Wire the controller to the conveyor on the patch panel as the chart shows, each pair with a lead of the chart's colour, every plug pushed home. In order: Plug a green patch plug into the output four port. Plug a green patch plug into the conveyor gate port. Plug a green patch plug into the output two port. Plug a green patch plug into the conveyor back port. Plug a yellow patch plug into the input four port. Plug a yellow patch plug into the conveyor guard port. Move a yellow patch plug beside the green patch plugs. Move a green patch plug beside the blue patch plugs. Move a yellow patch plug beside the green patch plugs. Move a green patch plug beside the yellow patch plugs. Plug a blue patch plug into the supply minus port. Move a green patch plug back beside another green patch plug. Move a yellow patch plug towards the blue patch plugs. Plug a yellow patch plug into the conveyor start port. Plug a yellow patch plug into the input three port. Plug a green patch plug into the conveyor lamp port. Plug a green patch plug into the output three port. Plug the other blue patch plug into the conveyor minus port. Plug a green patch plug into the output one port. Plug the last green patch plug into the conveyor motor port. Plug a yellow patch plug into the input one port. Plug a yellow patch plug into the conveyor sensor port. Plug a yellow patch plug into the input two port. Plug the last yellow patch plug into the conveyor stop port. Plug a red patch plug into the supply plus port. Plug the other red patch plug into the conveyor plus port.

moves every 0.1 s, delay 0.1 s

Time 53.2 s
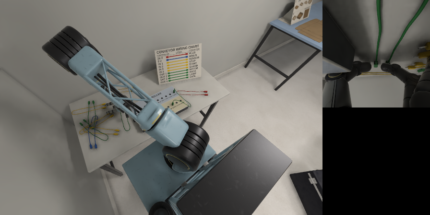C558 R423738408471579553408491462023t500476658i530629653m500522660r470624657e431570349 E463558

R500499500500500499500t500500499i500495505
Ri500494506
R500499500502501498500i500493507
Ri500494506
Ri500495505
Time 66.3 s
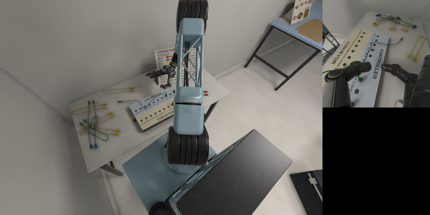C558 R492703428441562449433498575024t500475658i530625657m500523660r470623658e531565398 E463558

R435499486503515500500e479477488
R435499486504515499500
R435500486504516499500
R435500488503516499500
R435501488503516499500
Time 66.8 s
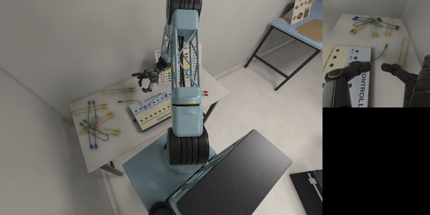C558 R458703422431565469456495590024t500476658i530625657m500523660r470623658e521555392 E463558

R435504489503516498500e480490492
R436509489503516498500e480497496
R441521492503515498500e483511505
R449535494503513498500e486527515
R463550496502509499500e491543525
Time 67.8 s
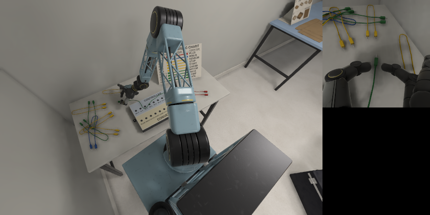C558 R421733417428569495484491598024t500476658i530625657m500523660r470623658e508577403 E463558

R500501501
hold
hold
hold
R494505500500501500500
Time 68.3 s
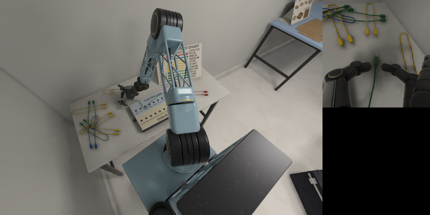C558 R420733417428569495485491598024t500476658i530625657m500523660r470623658e508578403 E463558

R488510499500503500500
R484513499500504500500
R486511500501503500500
R492509500501502500500
R497508500
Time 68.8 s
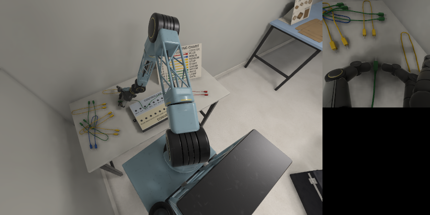C558 R414739417428569499489490599024t500476658i530625657m500523660r470623658e505584404 E463558

R500506500
R500506500t500501500m500498500
R500506500t500504500m500495500
R501506500
Rt500504500m500495500
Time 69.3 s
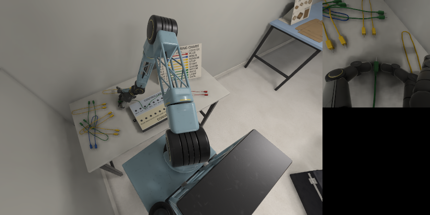C558 R414741417428569500490488599018t500478657i530625657m500519660r470625657e503585405 E463558

Rt500503501m500495500
Rm500495500
R501505501t500503501m500495500
Rt500503501m500498500
Rt500503498i500498502m500493496r500498502
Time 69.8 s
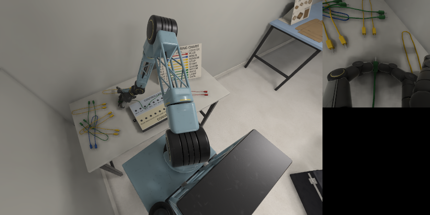C558 R414740417428569500489488599010t500481657i530625657m500514661r470625657e503585405 E463558

Rt500508495i500494505m500484490r500495505
Rt500512493i500493506m500478485r500491508
Ri500492506m500479487
Rt500513493i500492506m500479487
R501503499i500492506r500490508
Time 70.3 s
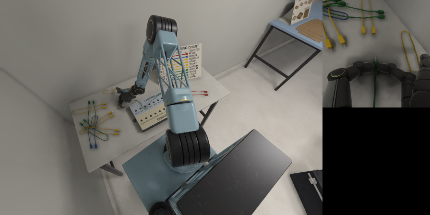C558 R414741417428569501490487599007t500482656i530616664m500512659r470623659e503585405 E463558

R500492499i500492505r500490508
R501477499i500492505
R503457500i500492505r500492506
R508444501498502500500t500511494i500492505m500481489r500492505
R516442502498506497500t500510495i500492505m500483490r500492505
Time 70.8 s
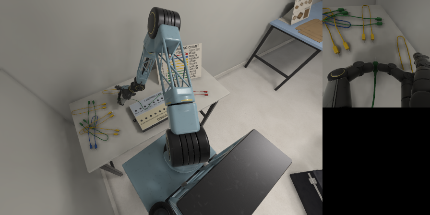C558 R416725417428569501491489599007t500482656i530604672m500512659r470612667e507571399 E463558

R523448502498511494500t500512494i500494503m500480488r500492505
R532457506497515491500t500513493i500497501m500479487r500492505
R540466510497519489500r500493504
R547476517496521489500i500498501e511461471
R550483520496520489500i500497501r500497501e518472479
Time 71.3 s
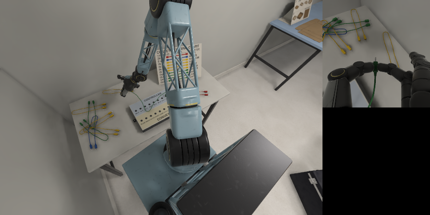C558 R434704422442580516518493598007t500482656i530598675m500512659r470601674e512544383 E463558

R552490525495518490500
R551493527495517491500r500497501e531490494
R541497522496513493500r500496501e526496497
R526499514498508495500e519500500
R515501508498504497500e521504504
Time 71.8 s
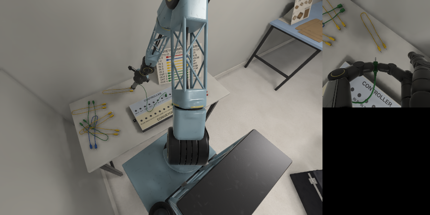C558 R456701433458588523543496590007t500482656i530595676m500512659r470595676e525539380 E463558

R512501507499503498500t500511494i500499500m500481489r500499501e523506505
R512500509499504498500t500508496i500498501m500486493r500498501e508501501
R513500508499504498500t500505498i500497501m500490496r500497502e488495495
R511500507498504498500i500499501r500498501e475491492
R512500506498504498500m500490495r500500501e475492493
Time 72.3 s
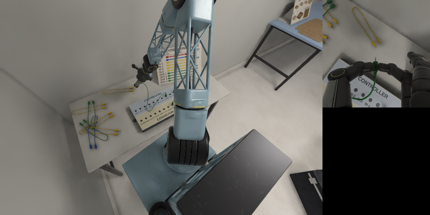C558 R463701437462590524548497588008t500482657i530592677m500513660r470593677e526538379 E463558

R514500507499504498500t500506497i500502499m500489494r500501499e476493494
R518501511498505497500m500490494e471494493
R523501515497507496500r500501499e465496491
R529500517497509496500m500488494e464497492
R534500520496510495500t500508496m500486492e465501494
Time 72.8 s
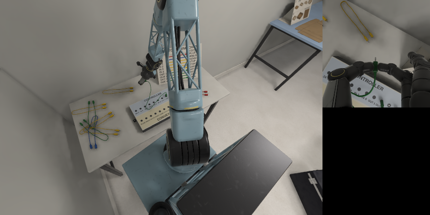C558 R473702444469592524557498582008t500482657i530594676m500513660r470594676e512536375 E463558

R541501525495512494500t500510495m500484490e464506498
R548502529494514494500t500511494m500481489e464512503
R552502531493516494500t500513493m500479487e466517507
R555502531493516494500m500478486e472522511
R556502531492516494500t500513492e479525515
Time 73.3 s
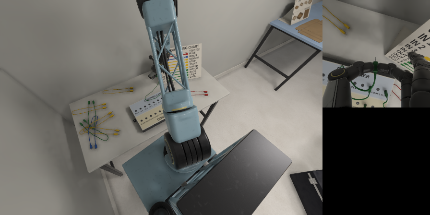C558 R498702458483597519576501565007t500482657i530594676m500512660r470594676e496542378 E463558

R557501529492515494500e487526518
R558501526493514495500e498526520
R560502522495511497500e508524521
R562501514497508498500e519517519
R562501504498505498500t500511494m500481489
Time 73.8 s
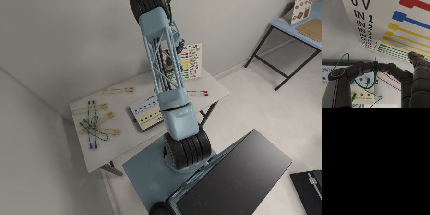C558 R529703470492599510588502547007t500482657i530594676m500512660r470594676e497555388 E463558

R558500485t500510495i500499501m500484491r500499501
R549499468t500506497i500497501m500489494r500497501
R535499452i500498501r500498501e532474486
R523499442t500505497i500499500m500490495r500499500e527470481
R511500437t500507496i500502499m500488493r500502499e520470478
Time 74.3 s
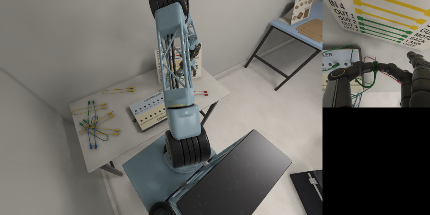C558 R552703453493599510589501545007t500482657i530592677m500512660r470592677e513546385 E463558

R504500436t500509496m500486492e516472477
R499502435t500510494m500484490e515474477
R496502435t500509496m500486492e516476478
R493503436t500507496i500500501m500487493r500499500e518478479
R492505440t500508495m500486492r500500501e522482481
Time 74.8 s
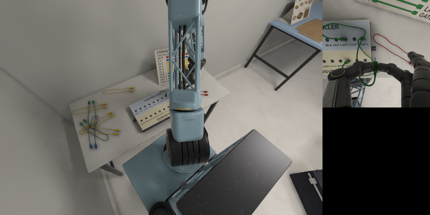C558 R551704419494599511589501545007t500482657i530594676m500512660r470594676e523532372 E463558

R493509453t500510494m500484490e522490488
R495510469t500511494i500500499m500481489r500501500e519497496
R498507485t500513493i500500499m500479487e510501500
Rt500511494m500482489
Rt500508496i500499501m500487493r500498500
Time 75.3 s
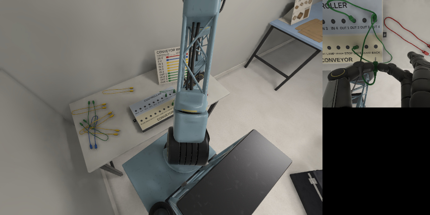C558 R549707405494599510589501545007t500482657i530594676m500512660r470594677e531529369 E463558

Rt500505497m500491495
Ri500499501r500499500
Rm500490495r500501500
R499500501499500500500t500506497i500501499
R498500502497500499500
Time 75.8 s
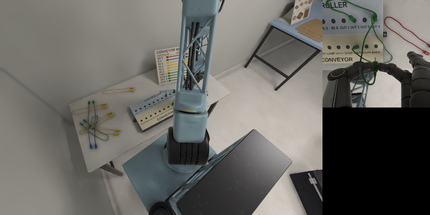C558 R549708405494599509589502545007t500482657i530593677m500512660r470593677e530529369 E463558

R497499504494500497500e467507508
R496499505492500496500m500489494r500501499
R497499506491500495500i500501500e455513510
R496500506490499494500r500501500e453517511
R496499507488499494500t500507496m500488493e454519511
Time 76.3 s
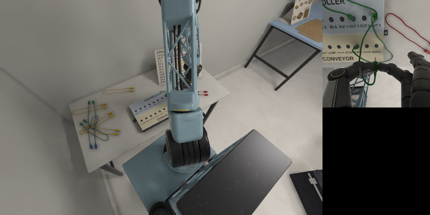C558 R548707407500600496589502545007t500482657i530595676m500512660r470594676e511534374 E463558

R496500508488500493500t500510496m500484491e458522511
R495501509484500491500t500512494m500481488e457529515
R494503511479499489500t500513493m500479487e458538521
R493506513476499488500t500514492m500477485e466545526
R494509512476499487500e477549528
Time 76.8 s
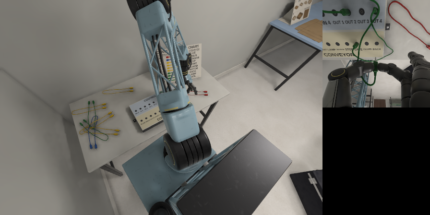C558 R546708411516593466589502545006t500482657i530595676m500512660r470595677e491550382 E463558

R496515510476499487500e488553531
R495522508477500488500e498557534
R497529506483500491500e502552529
R499530502491500496500
R499521499t500513493i500499500m500478487
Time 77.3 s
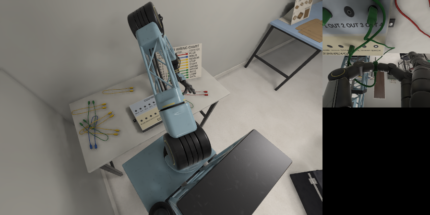C558 R544718414531573439589500545006t500482657i530595676m500512660r470595677e488575396 E463558

Rt500512494m500480488r500499500
R500501500500500500500t500511495m500482490
Rt500508496i500498501m500487493r500498500
Rt500507497i500499500m500488494r500499500
Ri500500501r500501500
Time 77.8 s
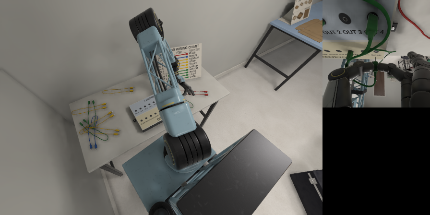C558 R544720414531572438589500545007t500482658i530593677m500512660r470592677e488577397 E463558

R500500500i500501500
R500502500
R501505500
R501506499
R501506499
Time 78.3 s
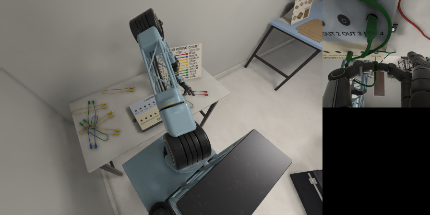C558 R544722414531572438589500545007t500482658i530594677m500512660r470594677e488579398 E463558

R500505500
R500506500
R500505500
R500504500
R500503500
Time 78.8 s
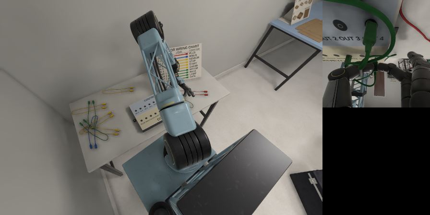C558 R544725414531572438589500545007t500482658i530594677m500512660r470594677e488581399 E463558

R500503500
R500502500
R500502499
R500503499
R500504499i500501499r500500499
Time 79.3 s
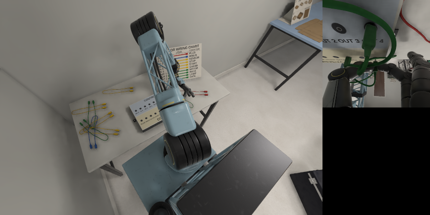C558 R544726414531572438589500545007t500482658i530594677m500512660r470594677e488582399 E463558

R500504499t500509496m500485492
R500504499t500510495m500483490
Rt500512494m500481488
R500502499t500513493m500479487
Rt500515492m500477485
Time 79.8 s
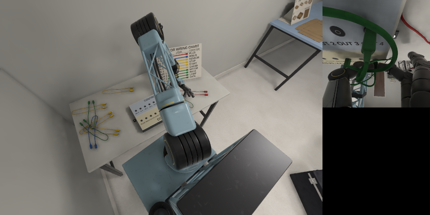C558 R544727414531572438589500545006t500482657i530594676m500512660r470594676e488582400 E463558

Rm500476485
R500500500
hold
hold
R500500499
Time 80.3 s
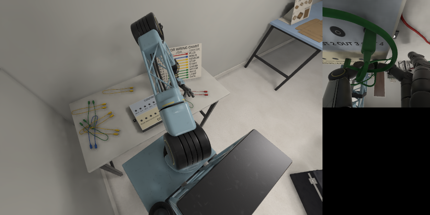C558 R544727414531572438589500545006t500483658i530594676m500512660r470594676e488582400 E463558

hold
hold
R500503499t500511494i500499501m500481489r500499501
R500505499t500508496i500497502m500486493r500497502
R499508499t500507496i500498501m500487493r500498501
R499510498t500509496i500499500m500484492r500499500
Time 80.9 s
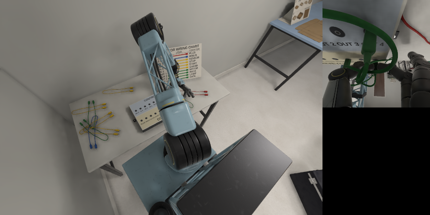C558 R544728414531572438589500545007t500483657i530593677m500512660r470593677e488583400 E463558

R500511498t500510495i500501499m500482490r500501499
R500510499t500512494i500502499m500480489r500502499
Rt500513493m500478487
R500507498t500514493m500476486
Rr500501500
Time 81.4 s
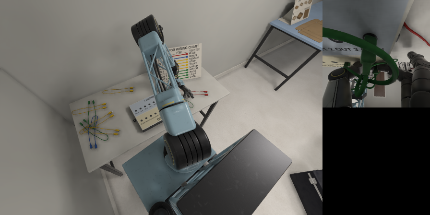C558 R544730414531572438590500544007t500483657i530594676m500512659r470594676e488585401 E463558

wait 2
R500503498t500512494i500503499m500479488r500503499
R500500498t500506497i500515492m500490494r500514493
R500500498t500497500i500521487m500503499r500521487
R500500498t500494501i500524484m500508500r500524484
Rt500494501i500519486m500509501r500517487
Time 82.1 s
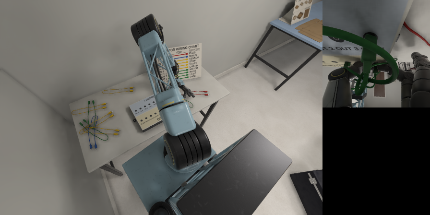C558 R544729414531572438590500545009t500482657i530609668m500514659r470610668e488584400 E463558

Rt500495501m500508501r500511491
Ri500505496m500503501
Rt500498501r500503498
R500498501t500497501
R498489505t500497501
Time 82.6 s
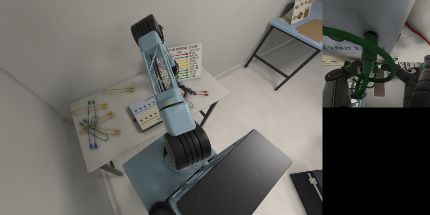C558 R544729414531572438589500545022t500476658i530625657m500522660r470625656e488584400 E463558

R494477510t500499501
R486462516500499500500t500501500m500501500
R478454520501498500500t500501500
R467456521502495501500
R457463519502491501500
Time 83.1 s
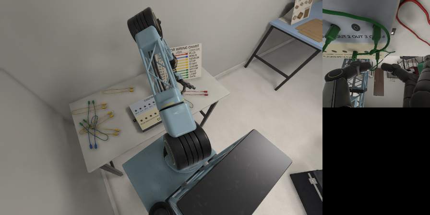C558 R537713421532573440589500547024t500475658i530625657m500522660r470625657e484572393 E463558

R449474514503486501500
R445483511504483501500
R444492508505481502500
R444496508505480503500
R444499507505479503500
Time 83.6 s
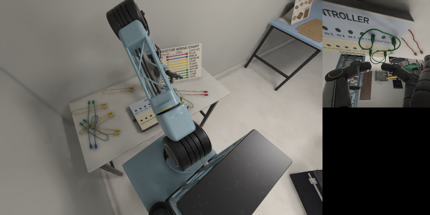C558 R511703428544578456572498569024t500476658i530625657m500523660r470625657e468562380 E463558

R443500508505478503500
R443500509505478504500
R444500509505479505500
R444500509505479505500
R443499510504479505500
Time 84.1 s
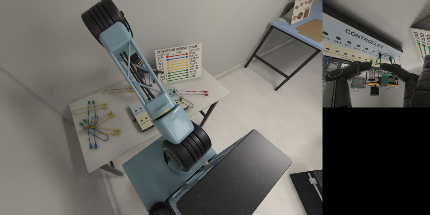C558 R481703433551584482541495591024t500476658i530625657m500523660r470625657e455559367 E463558

R443499511503479505500
R444501512503479506500
R444506512503480506500
R444511512503480506500
R448522513502482506500
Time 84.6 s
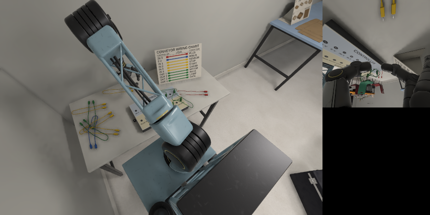C558 R451704439545589504505493600024t500476658i530625657m500523660r470625657e447560360 E463558

R453532512501484505500
R464545510501489504500
R475552506501493503500
R488547503
R497536502
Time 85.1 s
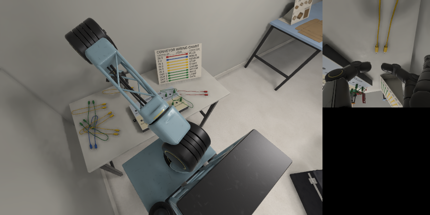C558 R431724444538592514484491598024t500476658i530625657m500523660r470625657e439577364 E463558

R501520501
hold
hold
hold
hold
